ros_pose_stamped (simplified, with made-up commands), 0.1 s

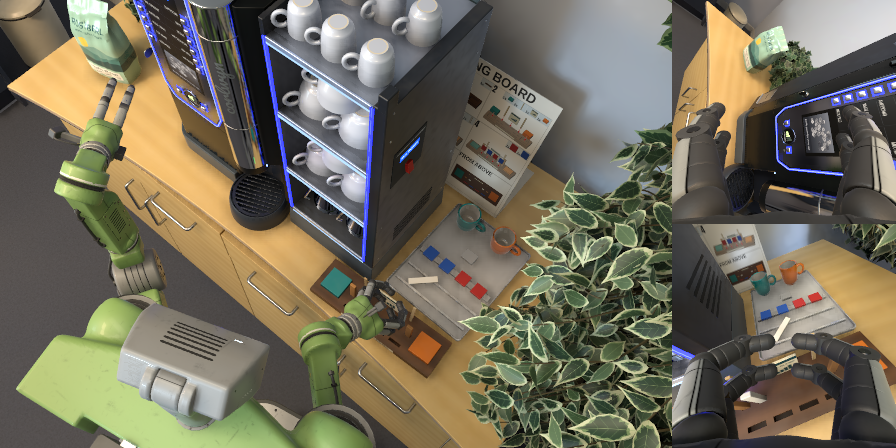R 467 -139 126, 80 -31 -51, -46 -86 -20, 15, tips 18 -16 131, 18 15 131, -18 15 131, -18 -15 131. L 442 524 441, 74 50 -44, 60 -20 78, 126, tips 18 74 147, 18 -74 147, -18 -74 147, -18 74 147. Base. Camera -19 -275 1493, 39 23 -89, 47 -88 -2
right_pose: {position: {x: 0.4674, y: -0.1389, z: 0.1265}, orientation: {x: 0.830, y: -0.260, z: 0.493, w: 0.033}}
right_gripper: {position: 0.0153}
right_thumb: {thumb_x: 0.0183, thumb_y: -0.0160, thumb_z: 0.1310}
right_index: {index_x: 0.0184, index_y: 0.0154, index_z: 0.1309}
right_middle: {middle_x: -0.0184, middle_y: 0.0153, middle_z: 0.1306}
right_ring: {ring_x: -0.0184, ring_y: -0.0153, ring_z: 0.1305}
left_pose: {position: {x: 0.4422, y: 0.5242, z: 0.4406}, orientation: {x: 0.579, y: 0.621, z: 0.515, w: 0.120}}
left_gripper: {position: 0.1261}
left_thumb: {thumb_x: 0.0184, thumb_y: 0.0740, thumb_z: 0.1466}
left_index: {index_x: 0.0184, index_y: -0.0741, index_z: 0.1465}
left_middle: {middle_x: -0.0184, middle_y: -0.0741, middle_z: 0.1465}
left_ring: {ring_x: -0.0184, ring_y: 0.0741, ring_z: 0.1465}
base: {forward: 0.0000, left: 0.0000, turn_left: 0.000}

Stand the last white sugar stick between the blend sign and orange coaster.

right_pose: {position: {x: 0.4999, y: -0.1522, z: 0.1289}, orientation: {x: 0.851, y: -0.309, z: 0.425, w: 0.028}}
right_gripper: {position: 0.0151}
right_thumb: {thumb_x: 0.0184, thumb_y: -0.0154, thumb_z: 0.1310}
right_index: {index_x: 0.0184, index_y: 0.0153, index_z: 0.1310}
right_middle: {middle_x: -0.0184, middle_y: 0.0155, middle_z: 0.1306}
right_ring: {ring_x: -0.0184, ring_y: -0.0152, ring_z: 0.1305}
left_pose: {position: {x: 0.4427, y: 0.5242, z: 0.4405}, orientation: {x: 0.579, y: 0.621, z: 0.515, w: 0.120}}
base: {forward: 0.0000, left: -0.0001, turn_left: 0.000}
